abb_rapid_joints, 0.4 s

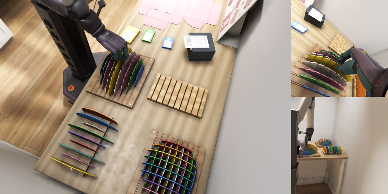R joints 42 31 12 134 128 28 -172, 425 -102 126, 11 -3 -99, 97 23 10, 0, tips 15 42 124, 24 54 125, 6 54 125, -11 43 56, -22 42 50. Torso joints 741. Base. Camera 778 -460 754, -23 38 -90, 82 57 3
MoveAbsJ [41.8,31.3,12.2,133.8,127.7,27.9,-172.3], vmax, fine, tool0;
g_MoveTo 0.0;
Set_thumb [14.8,41.7,124.3];
Set_index [23.8,53.6,125.0];
Set_middle [6.3,53.9,125.1];
Set_ring [-10.5,43.2,55.7];
Set_little [-22.0,41.8,50.5];
Set_torso [741.4];
Set_base [0.0,0.0,0.0];

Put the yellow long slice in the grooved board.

MoveAbsJ [35.1,32.4,5.8,134.3,129.8,31.3,-172.4], vmax, fine, tool0;
Set_thumb [15.8,56.7,118.4];
Set_index [21.8,45.8,122.1];
Set_middle [5.2,46.2,121.3];
Set_ring [-10.8,43.4,55.3];
Set_little [-21.4,41.4,51.3];
Set_base [-0.1,-0.1,0.0];
